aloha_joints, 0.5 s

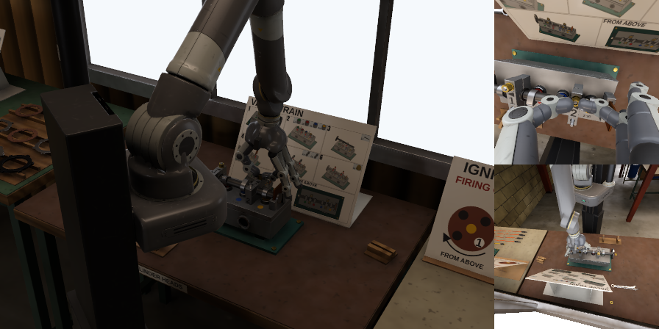R joints -21 38 12 120 -10 27 81, 430 261 159, -6 9 -99, 58 -81 -11, 7, tips 0 -17 158, 30 102 174, 0 13 160, -30 97 175. Torso joints 932. Base. Camera -316 -1042 1078, 41 76 -51, 88 -47 0
[-0.363, 0.663, 0.213, 2.095, -0.182, 0.469, 1.419, 0.04, 0.000, -0.017, 0.158, 0.030, 0.102, 0.174, 0.000, 0.013, 0.160, -0.030, 0.097, 0.175, 0.932, 0.000, 0.000, 0.000]

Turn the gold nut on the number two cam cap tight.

[-0.248, 0.730, 0.404, 2.015, -0.592, 0.669, 0.619, 0.10, 0.000, -0.020, 0.158, 0.030, 0.112, 0.168, 0.000, 0.018, 0.160, -0.030, 0.110, 0.167, 0.931, 0.000, 0.000, 0.000]
